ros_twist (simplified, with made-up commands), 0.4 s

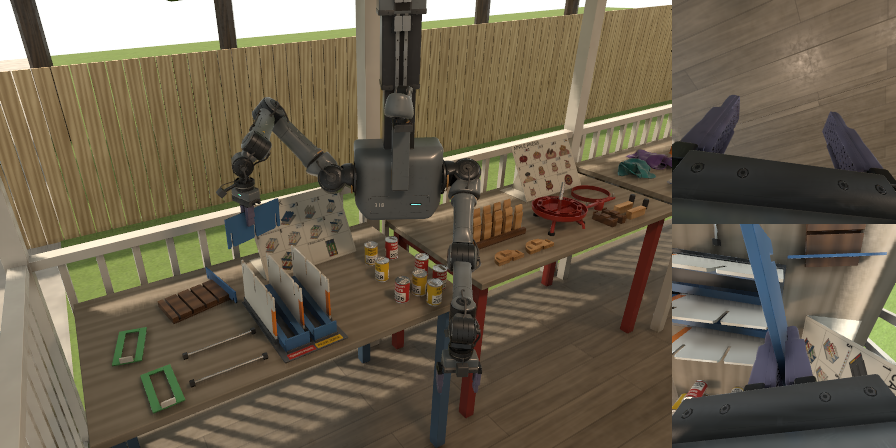R 242 -533 1123, 0 -2 -100, -65 -76 2, 10. L 675 126 775, 0 0 -100, 0 100 0, 94. Base. Camera 1784 -166 1872, -89 -4 -44, -2 100 -4

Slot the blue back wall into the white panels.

right_twist: {linear: {x: 0.003, y: 0.080, z: -0.106}, angular: {x: 0.02, y: 0.00, z: -0.66}}
right_gripper: {position: 0.000}
left_twist: {linear: {x: 0.000, y: 0.000, z: 0.000}, angular: {x: 0.00, y: 0.00, z: 0.00}}
left_gripper: {position: 0.094}
cmd_vel: {linear: {x: 0.000, y: 0.000}, angular: {z: 0.000}}
